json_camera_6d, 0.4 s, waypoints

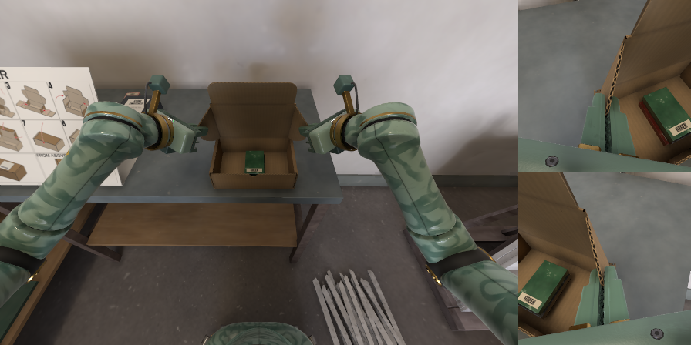R 116 -107 487, -38 -23 90, 84 -50 22, 2. L -145 -107 489, 37 -22 90, 84 50 -22, 2. Base. Head 0 52. Camera 466, 0 -62 -78
{"right": {"position": [0.116, -0.107, 0.487], "rotation": [-0.401, -0.835, -0.378, 0.835, -0.502, 0.223], "gripper": 0.002}, "left": {"position": [-0.145, -0.107, 0.489], "rotation": [0.401, -0.840, -0.365, 0.840, 0.496, -0.220], "gripper": 0.002}, "base": [0.000, 0.000, 0.000], "head": [0.000, 0.901]}

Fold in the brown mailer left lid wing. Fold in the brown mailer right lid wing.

{"right": {"position": [0.103, -0.093, 0.487], "rotation": [-0.217, -0.892, -0.396, 0.954, -0.279, 0.105], "gripper": 0.000}, "left": {"position": [-0.132, -0.093, 0.490], "rotation": [0.215, -0.900, -0.379, 0.960, 0.266, -0.088], "gripper": 0.000}, "base": [0.000, 0.000, 0.000], "head": [-0.001, 0.901]}
